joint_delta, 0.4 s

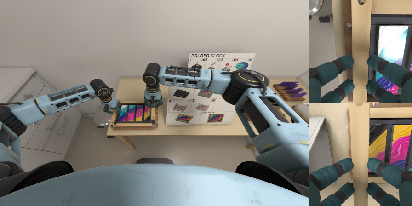R joints 79 15 -92 91 79 -85 -14, 440 9 142, 1 0 -100, 0 100 0, 14, tips 19 -15 130, 19 15 131, -19 15 131, -19 -15 131. L joints 61 57 -85 102 -109 74 -43, 441 257 54, -1 -1 -100, 0 -100 1, 14, tips 18 15 130, 19 -15 130, -19 -15 130, -19 15 131. Torso joints 759. Base. Head 0 57. Camera 124 2 645, 54 0 -84, 0 -100 0

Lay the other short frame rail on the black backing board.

R422482453436430580480486t500514494i500477488m500479490r500521490 L500500500500500500499486t500486494i500521489m500522489r500478489 B500500500 E501500
